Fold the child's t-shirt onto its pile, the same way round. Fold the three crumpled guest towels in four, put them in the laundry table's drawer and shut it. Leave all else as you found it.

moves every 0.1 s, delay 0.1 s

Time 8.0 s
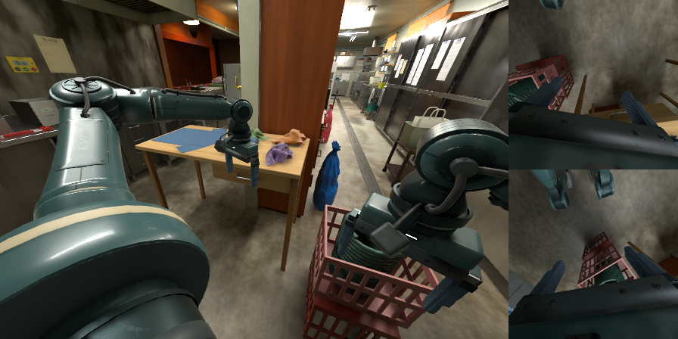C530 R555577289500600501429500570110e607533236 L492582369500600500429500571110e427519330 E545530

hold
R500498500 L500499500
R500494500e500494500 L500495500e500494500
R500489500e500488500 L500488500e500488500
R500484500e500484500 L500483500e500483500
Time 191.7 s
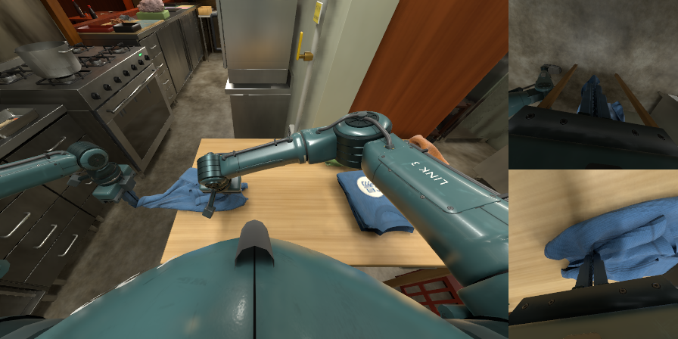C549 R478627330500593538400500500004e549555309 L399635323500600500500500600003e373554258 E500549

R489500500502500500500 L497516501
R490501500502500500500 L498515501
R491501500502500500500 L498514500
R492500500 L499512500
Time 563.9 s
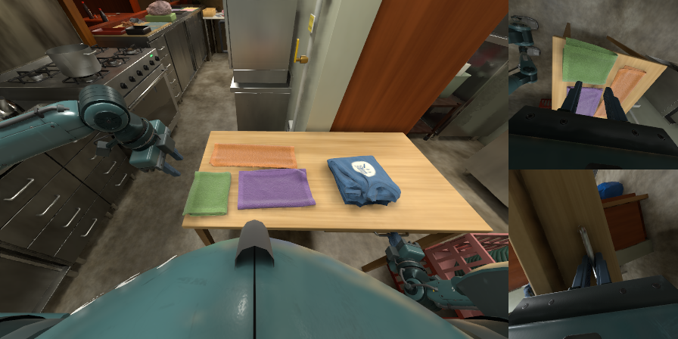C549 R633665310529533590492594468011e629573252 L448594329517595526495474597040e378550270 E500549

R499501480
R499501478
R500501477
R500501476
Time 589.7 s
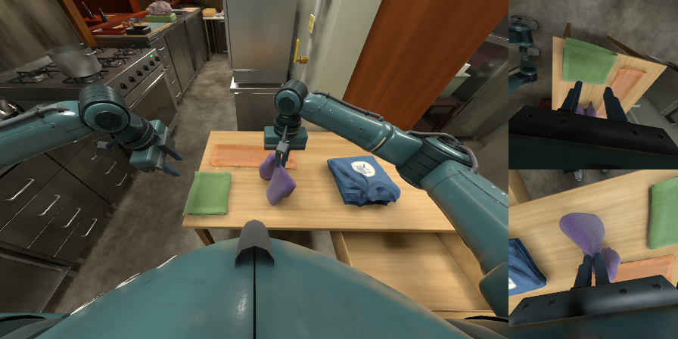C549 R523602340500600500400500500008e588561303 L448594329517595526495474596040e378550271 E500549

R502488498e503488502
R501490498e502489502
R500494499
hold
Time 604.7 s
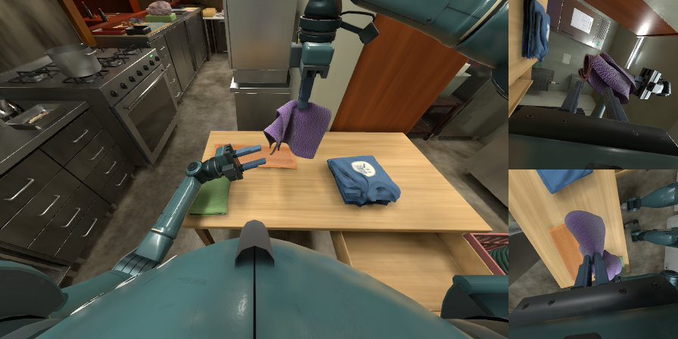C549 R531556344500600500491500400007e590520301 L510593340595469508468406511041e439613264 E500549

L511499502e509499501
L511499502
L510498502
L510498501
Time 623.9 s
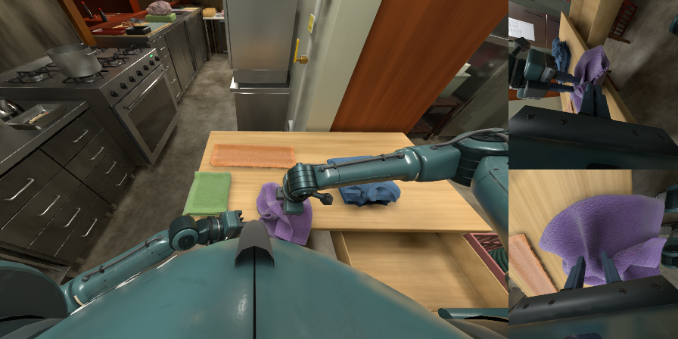C549 R530632323500595531496531405030e600556298 L507630300584547527455588486003e400604242 E500549

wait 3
R500495499
R500490498
R500486498
R500484498
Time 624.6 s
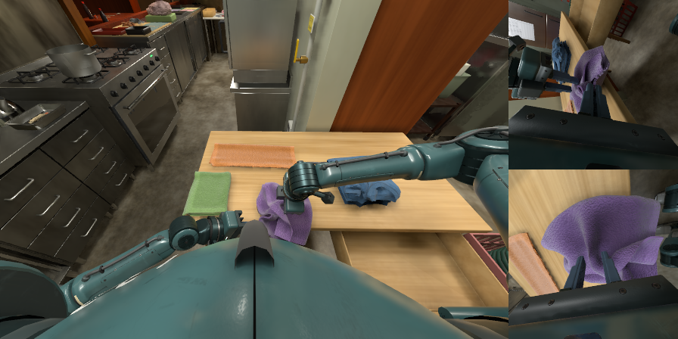C549 R530628322500595531496531405030e601554298 L507630300584547527455588486003e400604242 E500549

R500482498
R500481499
R499480502499499499500
R499480504497499499500
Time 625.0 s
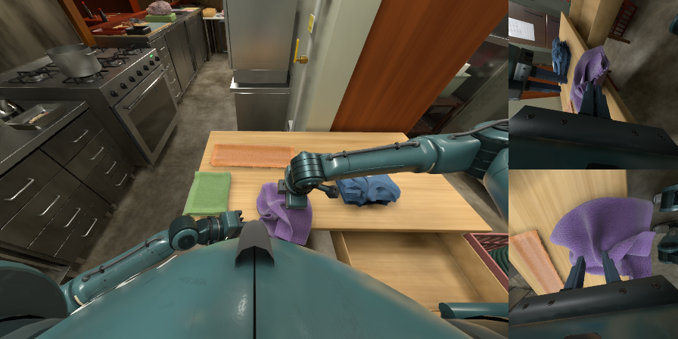C549 R529620322500595530497530405030e602550298 L507630300584547527455588486003e400604242 E500549

R499481507496499500500
R499481509497499500500e498484502
R499482512497499499500e497486503
R499483514497498499500e498490502
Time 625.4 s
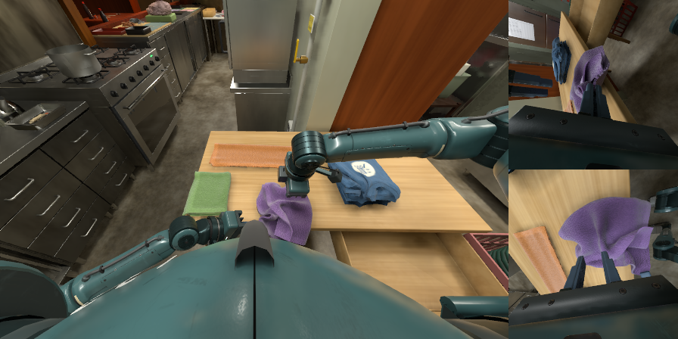C549 R529611326500597525498525403030e601543299 L507630300584547527455588486003e400604242 E500549

R499484514497499500500
R499486515498499500500
R499489514498499500500
R499490513
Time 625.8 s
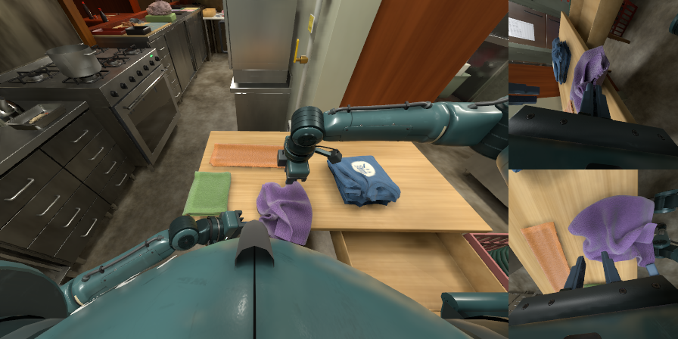C549 R529605332500598522500522402030e600541300 L507630300584547527455588486003e400604242 E500549

R499494508499500500500
hold
hold
R503499500501500501500 L499495502500503502500
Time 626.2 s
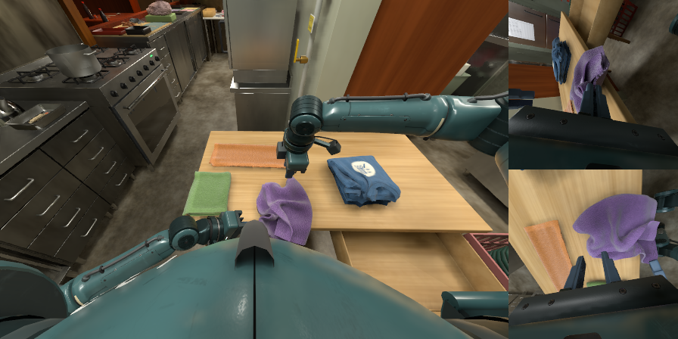C549 R528604334500598521500521402030e599540300 L507630300584547527455588486003e400604242 E500549

R505498499501500503500 L499490504500506504500
R506497499500500504500 L499487504499508505500
R506497498500500505500 L499485504499508505500
R506497498500500505500 L499484505500509505500
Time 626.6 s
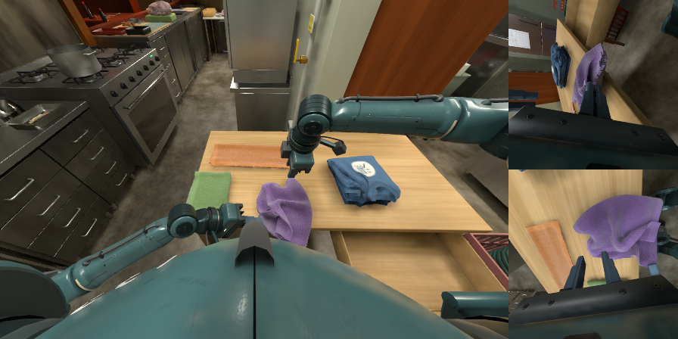C549 R531602334495598521499521402030e604540297 L507625302583553518448585491003e399602250 E500549

R507497499500500505500 L499483505500510506500
R508496499500500506500 L498483506500511507500
R508496498501500506500 L498482506500511507500
R508496497501501506500 L499480506500511507500
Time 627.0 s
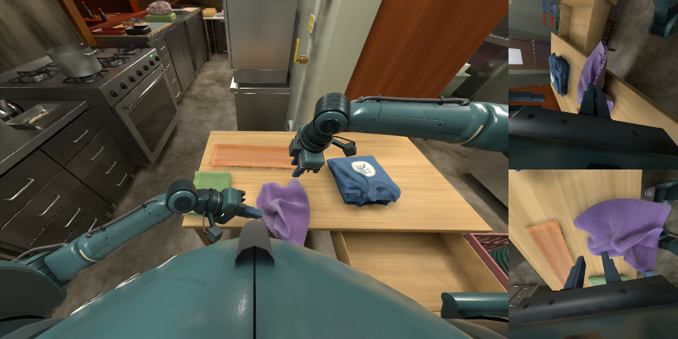C549 R534601333486597522497522402030e611541292 L506617305580560505440580500003e400598262 E500549

R507495498500501507503 L498479506500512508500
R508495498500500507500 L498479507500513508500
R509496498501500507500 L498478507500513508500
R509496497501500507500 L498477506500513509500
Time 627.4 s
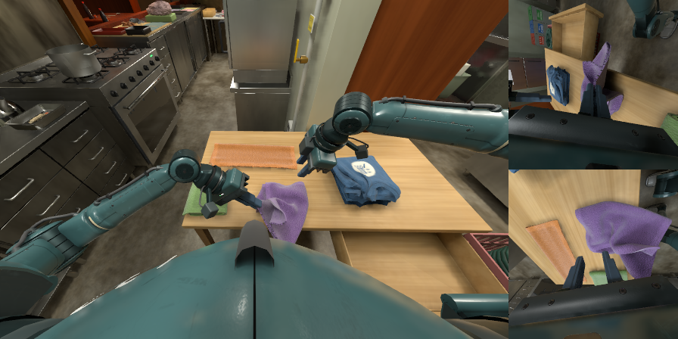C549 R538599332476594523494522403033e618542285 L505607308572569490432572512003e404591276 E500549

R509495497500500507500 L498476506502512509500
R508495497500500508500 L499476506508507507500
R508495497500500508500 L498475506514503505500
R508495497500500508500 L498475506516501504500
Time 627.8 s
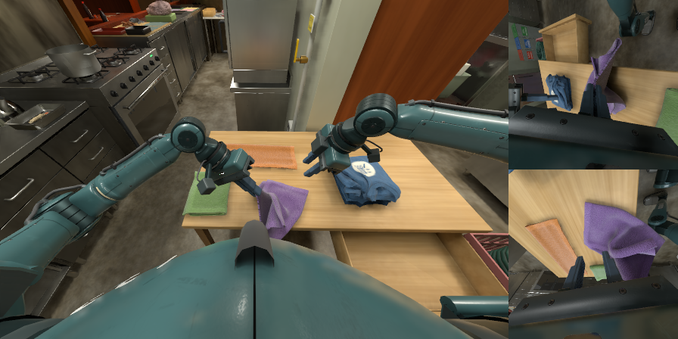C549 R542596331465591523492522403033e624544277 L504596310562578491426562528003e408584287 E500549

R508496497501500508500 L498475506517501504500
R508495497501500508500 L498474506517502505500
R508494497500500508503 L498474506517501505500
R508495497500500508500 L498474506517501504500
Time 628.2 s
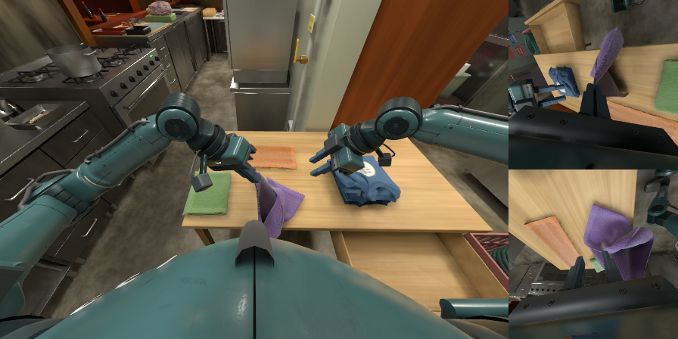C549 R545594329454586524489521403036e629545269 L503584313556582511423547543003e409576292 E500549

R507496497500501508500 L499473506517501504500
R507495497500501509500 L499473505518501505500
R507495497500500509500 L498473505518502505500
R507495497500500508500 L498474505517502505500
